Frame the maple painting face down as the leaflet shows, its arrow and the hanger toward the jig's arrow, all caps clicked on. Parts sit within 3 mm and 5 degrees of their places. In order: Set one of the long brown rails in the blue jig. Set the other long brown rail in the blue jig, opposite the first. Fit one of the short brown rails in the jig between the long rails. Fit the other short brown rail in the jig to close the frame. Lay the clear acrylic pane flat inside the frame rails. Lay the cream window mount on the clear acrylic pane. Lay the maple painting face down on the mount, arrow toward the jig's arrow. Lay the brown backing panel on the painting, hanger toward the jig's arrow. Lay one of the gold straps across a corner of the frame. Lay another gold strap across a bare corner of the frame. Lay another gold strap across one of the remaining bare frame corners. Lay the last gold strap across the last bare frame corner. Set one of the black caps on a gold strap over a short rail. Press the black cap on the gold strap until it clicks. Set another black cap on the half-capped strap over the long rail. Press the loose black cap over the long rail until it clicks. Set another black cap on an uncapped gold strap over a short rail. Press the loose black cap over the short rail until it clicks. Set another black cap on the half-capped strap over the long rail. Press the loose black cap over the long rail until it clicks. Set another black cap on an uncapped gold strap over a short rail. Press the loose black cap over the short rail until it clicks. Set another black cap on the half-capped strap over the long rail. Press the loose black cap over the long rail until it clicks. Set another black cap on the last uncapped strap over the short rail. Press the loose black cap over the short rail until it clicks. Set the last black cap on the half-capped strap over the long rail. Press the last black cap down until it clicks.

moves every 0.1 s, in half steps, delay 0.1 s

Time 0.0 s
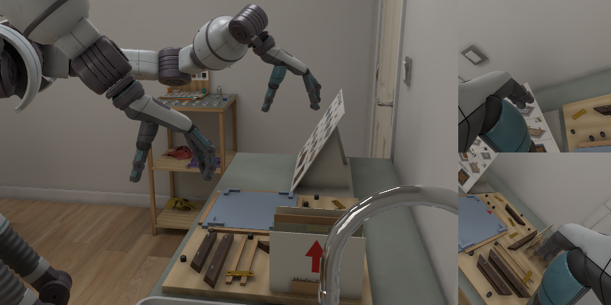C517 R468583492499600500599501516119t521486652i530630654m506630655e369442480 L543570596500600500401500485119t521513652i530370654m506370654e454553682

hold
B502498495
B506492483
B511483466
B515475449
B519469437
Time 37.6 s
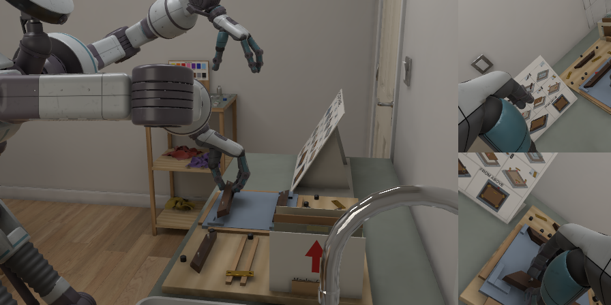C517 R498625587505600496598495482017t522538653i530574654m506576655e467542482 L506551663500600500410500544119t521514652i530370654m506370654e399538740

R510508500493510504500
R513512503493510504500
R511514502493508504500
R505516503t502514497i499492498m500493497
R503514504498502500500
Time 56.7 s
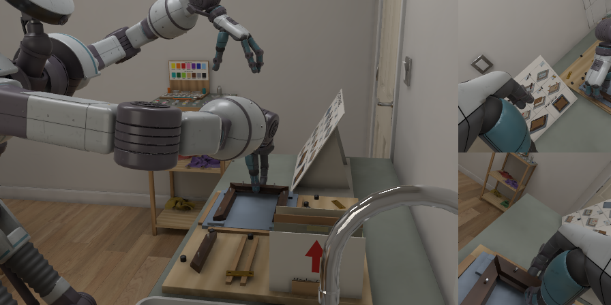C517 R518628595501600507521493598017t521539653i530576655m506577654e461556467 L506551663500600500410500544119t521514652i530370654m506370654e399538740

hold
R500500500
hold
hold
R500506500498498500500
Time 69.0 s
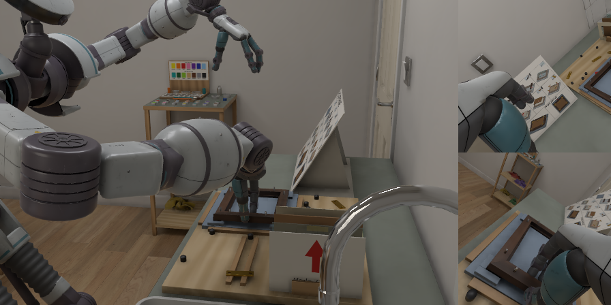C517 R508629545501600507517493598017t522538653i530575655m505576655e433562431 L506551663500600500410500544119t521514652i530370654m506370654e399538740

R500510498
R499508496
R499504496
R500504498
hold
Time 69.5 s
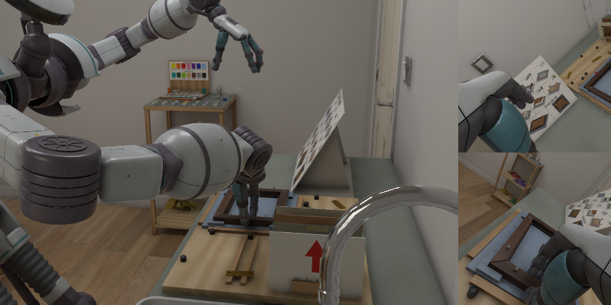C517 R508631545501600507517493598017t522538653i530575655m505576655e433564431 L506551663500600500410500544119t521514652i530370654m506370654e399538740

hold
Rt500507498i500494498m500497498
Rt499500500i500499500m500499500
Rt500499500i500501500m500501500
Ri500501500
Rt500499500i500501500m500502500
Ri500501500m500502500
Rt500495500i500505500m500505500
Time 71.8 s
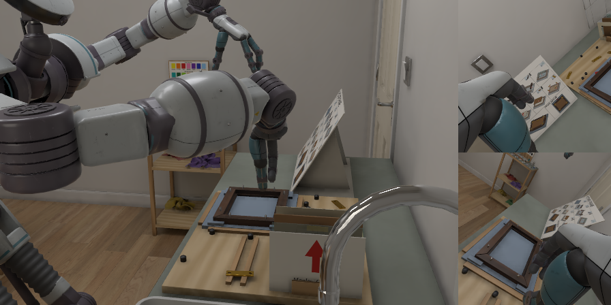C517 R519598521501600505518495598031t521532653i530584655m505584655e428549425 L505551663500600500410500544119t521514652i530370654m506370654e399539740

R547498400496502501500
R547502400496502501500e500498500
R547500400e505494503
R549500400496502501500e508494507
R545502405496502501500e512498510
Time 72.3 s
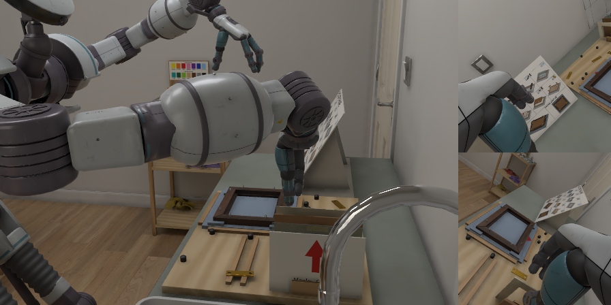C517 R531598495500600503519497598031t521532653i530584655m505584655e427549424 L506551663501600500410500544119t521514652i530370654m506370654e399539740

R543500413496502499500e515496511
R532506430
R521516453
R512518477
R505510493
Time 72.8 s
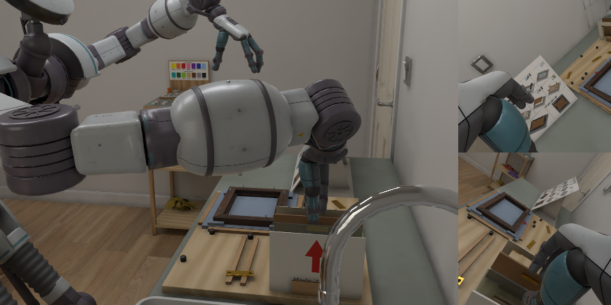C517 R539600477500600501520499598031t521532653i530584655m505584655e429550426 L506551663500600500410500544119t521514652i530370654m506370654e399538740

R502502500498500500500
hold
hold
R500502500498500500500t500503500i500496500m501496500
R500506498t500504500i500494500m501494500
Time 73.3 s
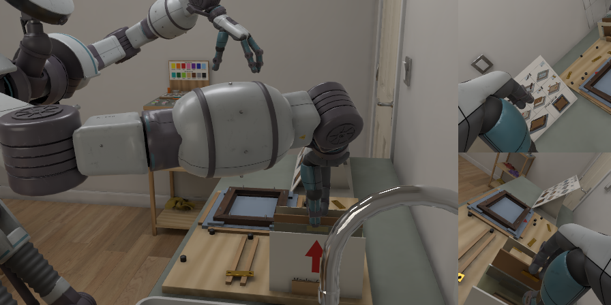C517 R539600477500600501520500598031t521532653i530584655m505584655e430551427 L506551663500600500410500544119t521514652i530370654m506370654e399538740

R500508498498500500500i500494500m500494500
R502508498t500504501i500495500m500494500
R502506500498502500500t500503501
R500508500t500504500
R500514500498500500500t500504499i500497499m500498499
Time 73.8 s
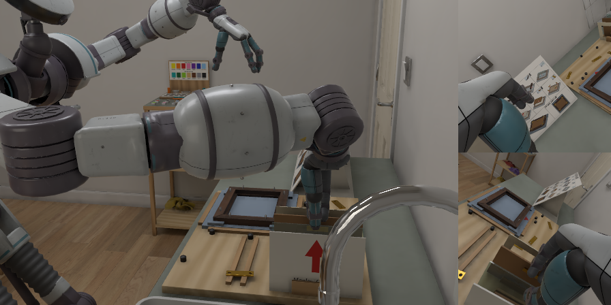C517 R540602476499600499521501598017t521538654i530576655m506575655e430551427 L506551663500600500410500544119t521514652i530370654m506370654e399538740

R500520500t500502500i500499500m500500499
R500522500t500501500
R500520500i500501500m500501500
R500512500
R500506500
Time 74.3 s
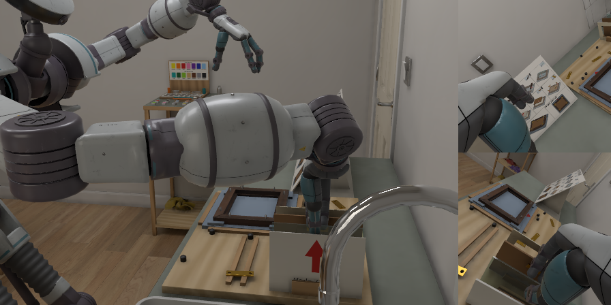C517 R539607476499600498520502598014t522541653i530575655m506575654e430553427 L506551663500600500410500544119t521514652i530370654m506370654e399538740

hold
hold
Rt500504500i500497500m500498501
Rt500506500i500495500m500496501
Rm500495500
Rt500505500i500495500m500494500
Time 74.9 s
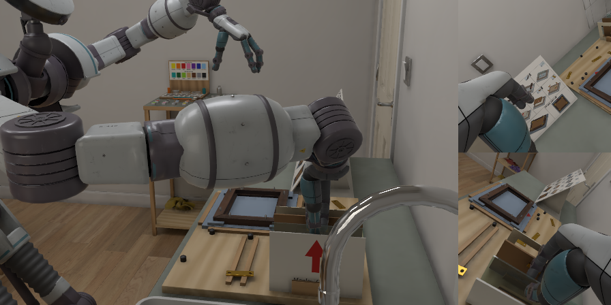C517 R539607476499600498520502598006t522545653i530572655m506572655e430553427 L506551663500600500410500544119t521514652i530370654m506370654e399538740

Rt500505500i500495500m500494500
Rt500505500i500495500m500495500
R500488500t500504499i500498499m500498499e498488498
R500468500t501511495i499494497m500497497e498478498
R500440500t502518492i499490495m500494496e500470500
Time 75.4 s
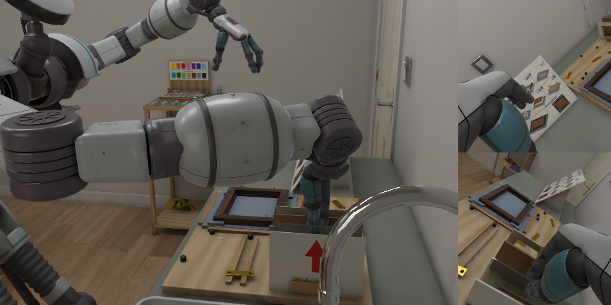C517 R539606476499600498520502598000t522548654i530568655m506568656e430553427 L506551663500600500410500544119t521514652i530370654m506370654e399538740

R500414500t502519492i499489495e505462503
R498398500i500489496e503456504
R500388500t502517494e506452507
R498392509498504500500e501452506
R495404524496510501500e499452504
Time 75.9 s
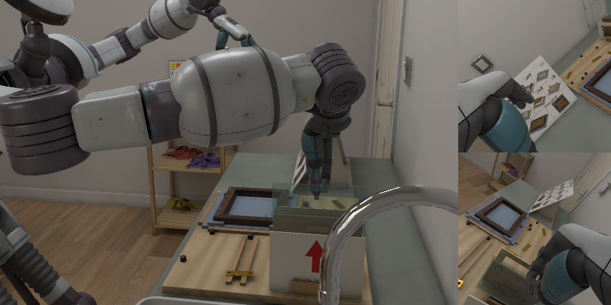C517 R540583476500600498521502598000t522550653i530568654m505568654e431543428 L506551663500600500410500544119t521514652i530370654m506370654e399539740

R491434543493518504500e494460501
R486466562491528504500e489466496
R485492577489536504500e487472495
R484496581489538504500e490468500
R484502581489536504500e499468506
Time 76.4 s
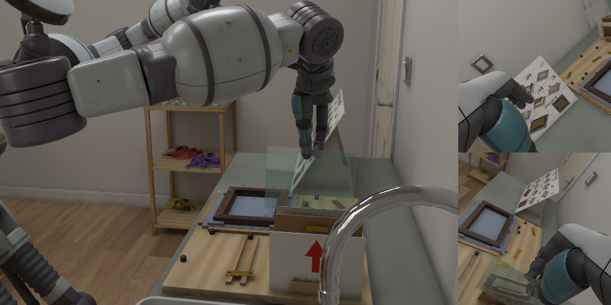C517 R537571489496599491542510590000t522550653i530568654m505568654e429533428 L506551663500600500410500544119t521514652i530370654m506370654e399538740

R484502579489536506500e507468513
R486500579489536506500e512462520
R486500579489536506500e518460527
R486500581491536508500e523462532
R486500581491538508500e526462537
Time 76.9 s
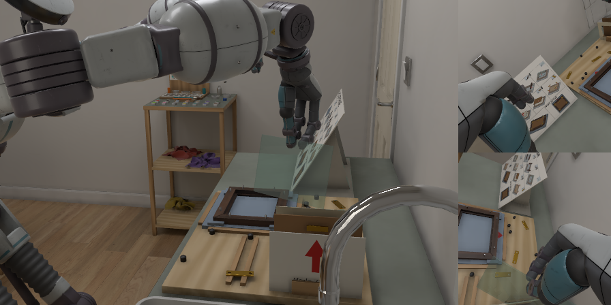C517 R532571509486598484567521571000t522550653i530568654m505568654e432524432 L506551663500600500410500544119t521514652i530370654m506370654e399538740

R486498579491538508500e529460543
R483502577492536510500e533462548
R485498577492536510500e531460551
R488500578492536512500e535462558
R486500579494538511500e535466560
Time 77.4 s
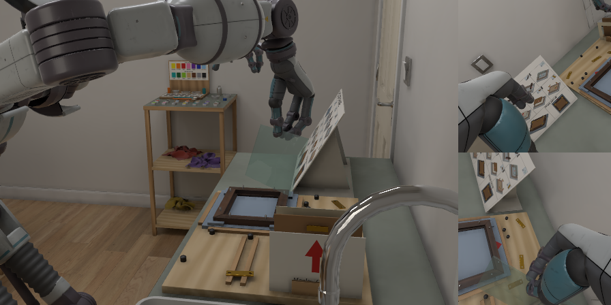C517 R528571529473595483584532544000t522550653i530568654m505568654e439514443 L506551663500600500410500544119t521514652i530370654m506370654e399539740

R488500578494538511500e534466562
R485502575494536511500
R485506575495536513500
R487520574497536513500
R489540574497536513500e535500562
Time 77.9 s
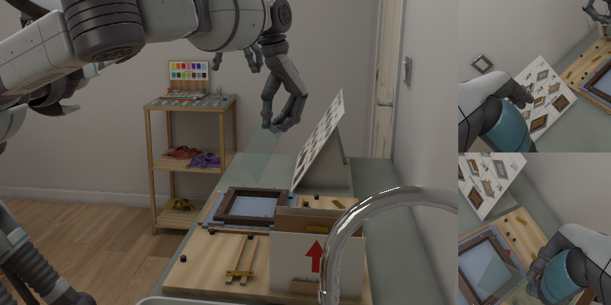C517 R524572549458590490589543514000t522550653i530568654m505568654e448507459 L505551663500600500410500544119t521514652i530370654m506370654e399538740

R488568570498534511500e534510556
R488586562498530511500e535526548
R490592551500526508500e533536538
R493590542500522508500e530538535
R492576532501516506500e522530526
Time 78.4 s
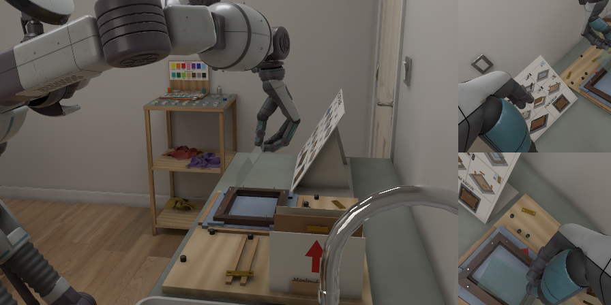C517 R521591565449586502585551489000t522550653i530568654m505568654e457511473 L506551663500600500410500544119t521514652i530370654m506370654e399538740

R494558522501512504500
R497536513
R499516506
hold
hold
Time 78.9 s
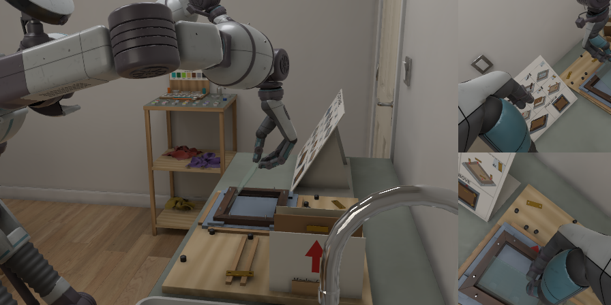C517 R520602569447585506583553484000t522550653i530568654m505568654e461516477 L506551663500600500410500544119t521514652i530370654m506370654e399538740

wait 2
R500512502
R501522504
R499526504500502502500
R499520504
R498514502502502500500
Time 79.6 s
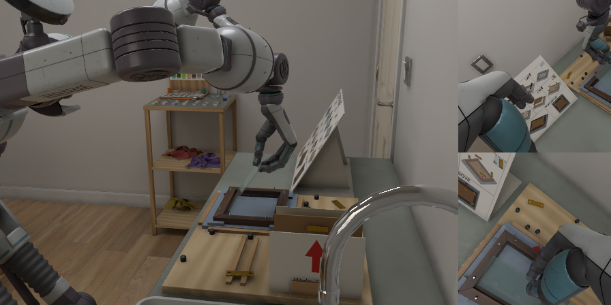C517 R520605570447585506583553483000t522550653i530568654m505568654e462518477 L506551663500600500410500544119t521514652i530370654m506370654e399538740

R496510499506502499500
R493508495506504499500
R490510492506504499500
R489508494t501516494i499488495m501493497
R487504497502502500500
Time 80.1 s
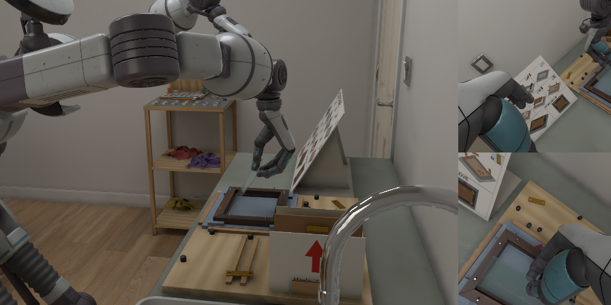C517 R518608570448585510583553483000t522550653i530568654m505568654e461521474 L506551663500600500410500544119t521514652i530370654m506370654e399538740

R492500500
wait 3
Rt500509497i500494498m500497498
R500502500t499500500i500499500m500499500
Rt500499500i500501500m500501500
hold
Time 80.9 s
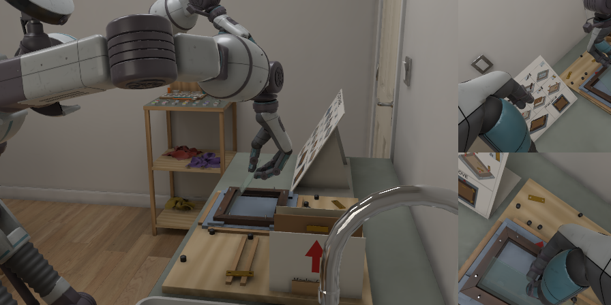C517 R517609569448585512583553483000t521548653i529568655m506568655e460521473 L506551663500600500410500544119t521514652i530370654m506370654e399538740

Rt500500499i500501500m500501500
R500500500t500499500i500501500m500502500
Rt500495500i500505500m500506500
Rt500491500i500510499m500509499
Rt500489500i500512500m500510500
Rt500491500m500508500
hold
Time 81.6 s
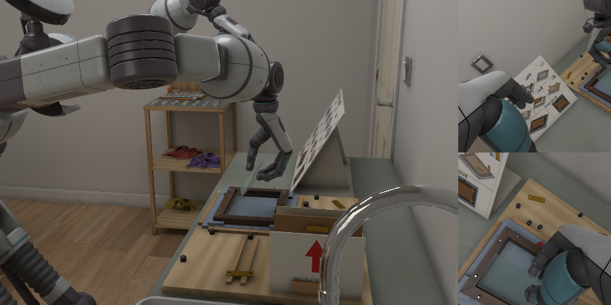C517 R517609569448585512583553483019t521539653i530578654m506578654e461521473 L506551663500600500410500544119t521514652i530370654m506370654e399538740

Ri500501500m500501500
hold
R502500500
hold
R504502499e501494506
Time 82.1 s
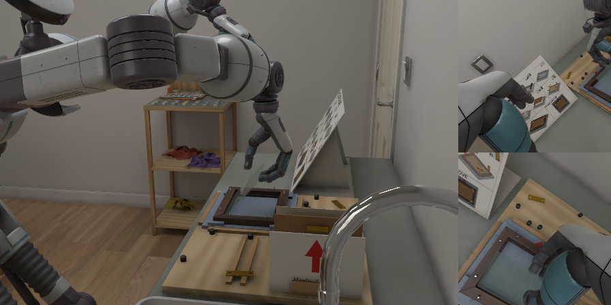C517 R517609569448585512583553483028t521534653i530582654m506582654e461521473 L506551663500600500410500544119t521514652i530370654m506370654e399538740

R508504498
R518508496
R523516495
R527526494
R525534495
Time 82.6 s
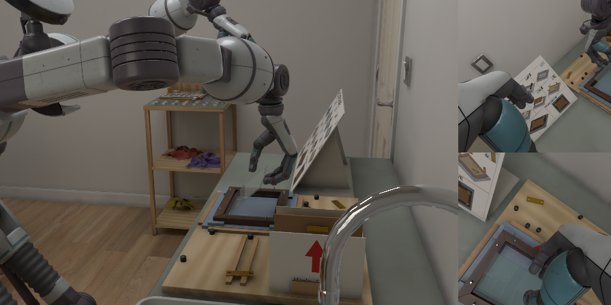C517 R521611569448585512583553483028t521534653i530582654m506582654e461522474 L506551663500600500410500544119t521514652i530370654m506370654e399538740

R523536495
R520536496
R516534497e508518511
R514530497e506512509
R510526498
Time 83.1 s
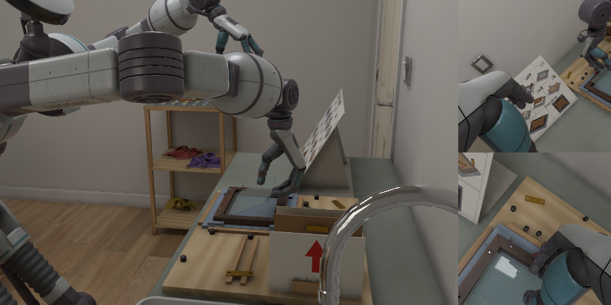C517 R526620568448584511583554483028t521534653i530583654m506582654e464528476 L506551663500600500410500544119t521514652i530370654m506370654e399538740

R506524499
R506520499
R508514498
R508506498
R510500498
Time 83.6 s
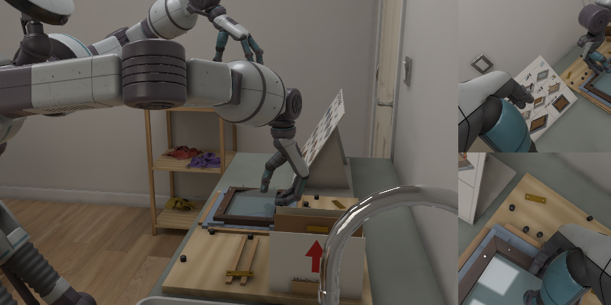C517 R528625567448584512583554483028t521534653i530583654m506582654e465531478 L506551663500600500410500544119t521514652i530370654m506370654e399539740

R512496498
R512486498
R508470498
R506458499
R504454499e496472501
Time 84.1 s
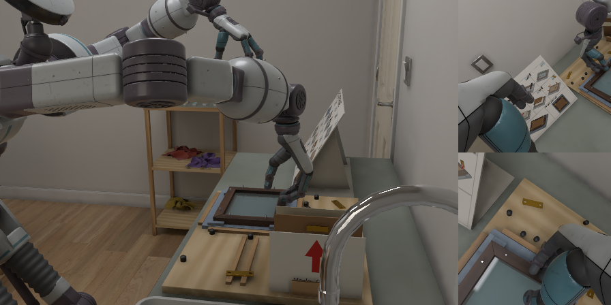C517 R530621567448585511583553483028t521534653i530582654m506582654e465531478 L506551663500600500410500544119t521514652i530370654m506370654e399539740

R502464502
hold
R500496500
hold
hold
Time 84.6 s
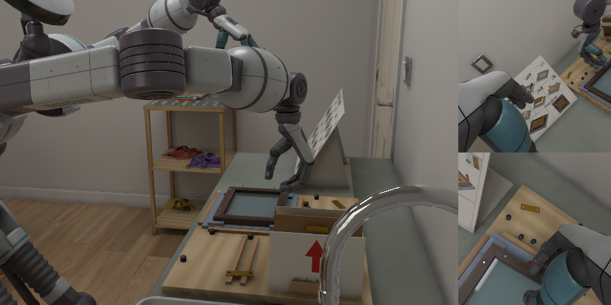C517 R531615567448585511583553483028t521534653i530582654m506582654e464527478 L506551663500600500410500544119t521514652i530370654m506370654e399539740

R502498489500492498500t500501500i500499500m500498500
R504494479499484494500t500504500i500496500m500495500
R507490464500476490500m500495500
R509486453499468488500t500503500i500496500m500495500
R509484445501464487500t500503500i500496500e478492454
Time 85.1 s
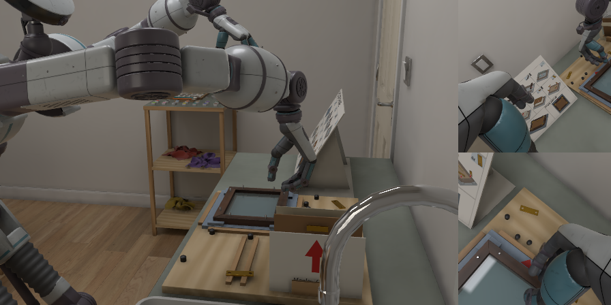C517 R532614561451587505587549493020t521537653i530579654m506577654e463527475 L506551663500600500410500544119t521514652i530370654m506370654e399539740

R509484443501462487500
R509484443503462485500t500503499m500499499
R509486443503462485500t500499500m500499500
R509486443503462487500t500499500
R509486443503462487500t500505499i500496499m500498500e469504447
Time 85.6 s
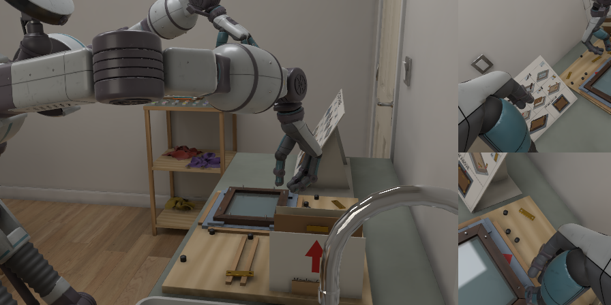C517 R535610546463592491589538524015t521540652i530575654m506575654e456526462 L506551663500600500410500544119t521514652i530370654m506370654e399538740

R508484441505462487500t501512497i500492497m500496498
R508482441506462489500t500498501i500501500m500501500
R508486441508462488500t500496501i500503501
R510484441508462488500t499494502i500505502
R510486439508462490500e465524452
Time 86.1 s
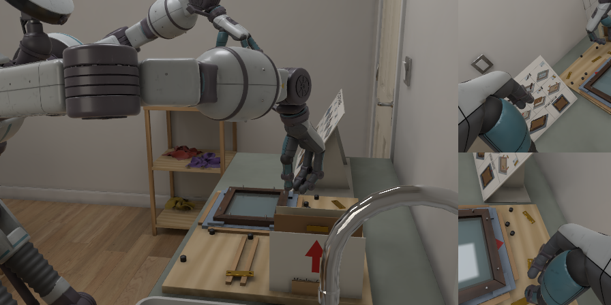C517 R538606532478596486579526555012t522541652i530574654m506575654e448530448 L506551663500600500410501544119t521514652i530370654m506370654e399538740

R508486439508462490500e466524456
R508484441510462490500e469530459
R510484441511462492500e475530468
R510488439511462494500
R512484438512462491500
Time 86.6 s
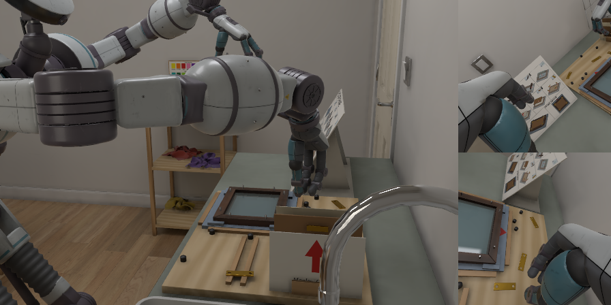C517 R540602516491599488558515580014t521540653i530575655m506575654e440537437 L506551663501600500410501544119t521514652i530370654m506370654e399538740

R510488439513462493500
R510486439513462493500
R509486445511464496500
R510490449509468496500e502518502
R508500461507476496500e507512505
